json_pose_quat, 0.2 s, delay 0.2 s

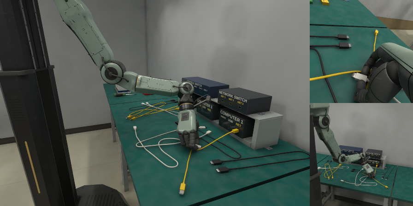R 613 -190 799, 28 -11 -95, -47 -88 -3, 3, tips 22 43 129, 24 77 130, 8 52 89, -13 48 80. Base. Camera 392 -838 1211, 6 95 -30, 100 -7 -2
{"arm": {"position": [0.613, -0.190, 0.799], "rotation": [0.021, 0.959, -0.239, 0.149], "gripper": 0.003, "thumb": [0.022, 0.043, 0.129], "index": [0.024, 0.077, 0.130], "middle": [0.008, 0.052, 0.089], "ring": [-0.013, 0.048, 0.080]}, "base": [0.000, 0.000, 0.000]}

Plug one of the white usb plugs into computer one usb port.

{"arm": {"position": [0.612, -0.189, 0.796], "rotation": [0.018, 0.959, -0.239, 0.148], "gripper": 0.000, "thumb": [0.026, 0.066, 0.114], "index": [0.028, 0.054, 0.117], "middle": [0.008, 0.052, 0.085], "ring": [-0.013, 0.049, 0.075]}}
